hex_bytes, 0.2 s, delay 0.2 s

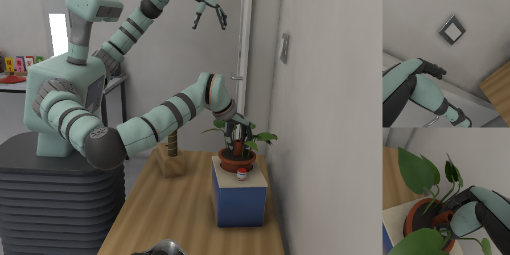R 132 377 847, 1 100 0, 89 -1 45, 15, tips 12 25 104, 18 52 105, 2 53 106. L 62 81 1181, 0 100 0, -100 0 3, 81, tips 13 10 103, 18 -89 104, 3 -90 105. Base. Camera 569, 0 36 93, 100 -1 0

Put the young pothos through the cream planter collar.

800800800800800800FE2800800800800800800800800800800800800800800800000800800800800800800800800800800800800
